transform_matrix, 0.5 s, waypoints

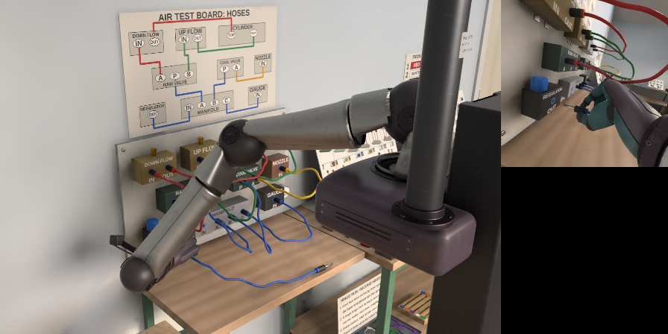R 578 170 949, 55 -48 -68, 1 -81 59, 3, tips 15 34 124, 16 58 126, 7 45 63, -10 42 56, -22 42 51. Base. Camera -405 790 1604, 71 -61 -35, -66 -75 0
matrix: 0.833 0.013 0.553 0.578 0.335 -0.808 -0.485 0.170 0.441 0.589 -0.678 0.949; gripper: 0.003; thumb: 0.015 0.034 0.124; index: 0.016 0.058 0.126; middle: 0.007 0.045 0.063; ring: -0.010 0.042 0.056; little: -0.022 0.042 0.051
base: 0.000 0.000 0.000

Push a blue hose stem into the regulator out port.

matrix: 0.841 -0.002 0.542 0.591 0.317 -0.809 -0.495 0.169 0.439 0.588 -0.679 0.949; gripper: 0.000; thumb: 0.017 0.053 0.118; index: 0.019 0.039 0.118; ring: -0.010 0.041 0.056
